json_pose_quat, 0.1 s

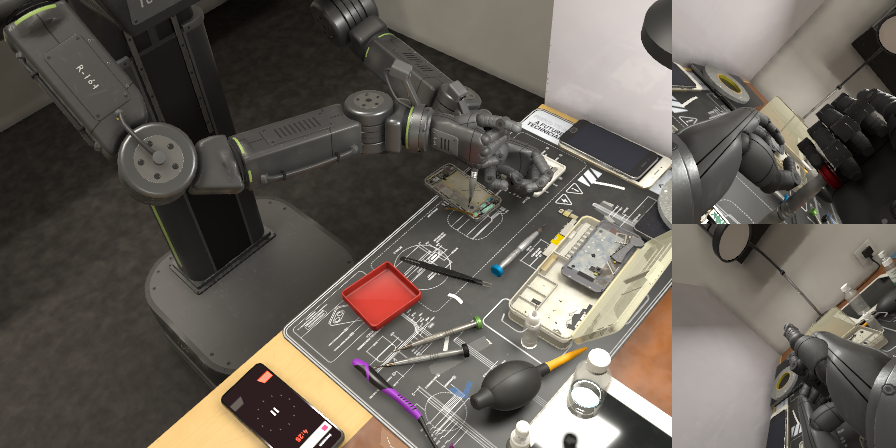R 563 186 160, 40 92 -2, 92 -40 0, 0, tips 46 84 65, 19 39 48, 4 38 45, -11 35 39, -24 36 53. L 601 139 86, 58 -81 0, -81 -58 0, 12, tips 15 -22 90, 14 -56 92, 6 -36 62, -8 -33 55, -18 -33 50. Base. Camera 937 -415 763, -53 39 -75, 69 72 -11
{"right": {"position": [0.563, 0.186, 0.160], "rotation": [0.383, -0.599, -0.391, -0.585], "gripper": 0.000, "thumb": [0.046, 0.084, 0.065], "index": [0.019, 0.039, 0.048], "middle": [0.004, 0.038, 0.045], "ring": [-0.011, 0.035, 0.039], "little": [-0.024, 0.036, 0.053]}, "left": {"position": [0.601, 0.139, 0.086], "rotation": [0.322, 0.629, -0.325, 0.628], "gripper": 0.012, "thumb": [0.015, -0.022, 0.090], "index": [0.014, -0.056, 0.092], "middle": [0.006, -0.036, 0.062], "ring": [-0.008, -0.033, 0.055], "little": [-0.018, -0.033, 0.050]}, "base": [0.000, 0.000, 0.000]}

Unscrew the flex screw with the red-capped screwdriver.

{"right": {"position": [0.562, 0.187, 0.164], "index": [0.019, 0.041, 0.047], "middle": [0.004, 0.040, 0.045], "ring": [-0.011, 0.037, 0.038], "little": [-0.024, 0.037, 0.053]}, "left": {"thumb": [0.014, -0.022, 0.090], "index": [0.014, -0.057, 0.092]}}
